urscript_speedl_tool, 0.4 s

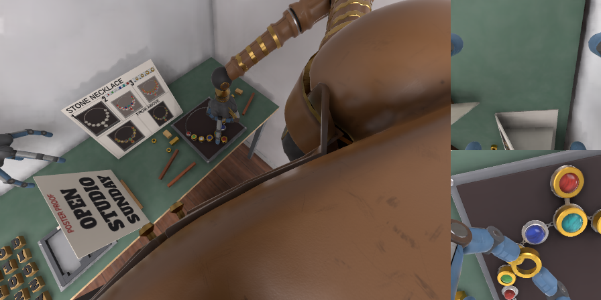R -11 748 493, 0 100 0, -98 0 20, 27, tips 0 -23 162, 128 0 171, 0 24 161, -116 0 177. L -759 643 239, 15 98 14, -99 13 10, 190, tips 0 105 179, 105 0 179, 0 -105 179, -105 0 179. Base. Camera 810, 0 92 40, 100 0 0

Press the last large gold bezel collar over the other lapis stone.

speedl(in_tool([0.044, -0.007, 0.012, 0.00, 0.01, 0.10]), a=5) # right
rq_move(238) # right
set_thumb([0.000, 0.000, 0.000]) # right
set_index([-0.015, 0.000, 0.007]) # right
set_middle([0.000, 0.000, 0.000]) # right
set_ring([0.000, 0.000, 0.000]) # right
speedl(in_tool([0.000, 0.000, 0.000, 0.00, 0.00, 0.00]), a=5) # left
rq_move(7) # left
set_thumb([0.000, 0.000, 0.000]) # left
set_index([0.000, 0.000, 0.000]) # left
set_middle([0.000, 0.000, 0.000]) # left
set_ring([0.000, 0.000, 0.000]) # left
set_base([0.000, 0.000, 0.000])
